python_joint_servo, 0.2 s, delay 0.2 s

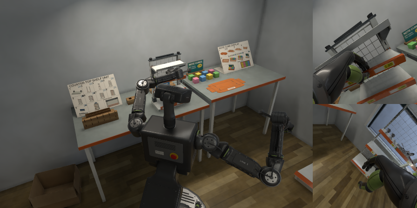R joints 143 113 -96 114 68 -99 21, 289 -582 937, 7 -5 -100, 86 -50 8, 42, tips 15 18 124, 24 75 125, 6 75 125, -10 40 66, -21 39 59. L joints 114 18 -105 66 46 -87 91, 697 205 1030, 44 27 -86, -61 -61 -51, 7, tips 15 -35 125, 24 -57 125, 7 -57 126, -10 -43 57, -22 -42 51. Torso joints 239. Base. Camera -837 -321 1798, 77 35 -53, 37 -93 -7
right.servo_j([2.488, 1.975, -1.683, 1.998, 1.180, -1.731, 0.375])
right.gripper.move(0.042)
right.move_thumb(0.015, 0.018, 0.124)
right.move_index(0.024, 0.075, 0.125)
right.move_middle(0.006, 0.075, 0.125)
right.move_ring(-0.010, 0.040, 0.066)
right.move_little(-0.021, 0.039, 0.059)
left.servo_j([1.990, 0.315, -1.824, 1.157, 0.806, -1.520, 1.597])
left.gripper.move(0.007)
left.move_thumb(0.015, -0.035, 0.125)
left.move_index(0.024, -0.057, 0.125)
left.move_middle(0.007, -0.057, 0.126)
left.move_ring(-0.010, -0.043, 0.057)
left.move_little(-0.022, -0.042, 0.051)
torso.move(0.239)
base.move(0.000, 0.000, 0.000)

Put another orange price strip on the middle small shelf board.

right.servo_j([2.488, 1.974, -1.684, 1.999, 1.180, -1.731, 0.376])
right.move_middle(0.006, 0.076, 0.125)
right.move_little(-0.021, 0.040, 0.059)
left.servo_j([1.982, 0.319, -1.808, 1.134, 0.829, -1.509, 1.579])
left.gripper.move(0.000)
left.move_thumb(0.016, -0.043, 0.122)
left.move_index(0.023, -0.052, 0.124)
left.move_middle(0.006, -0.054, 0.124)
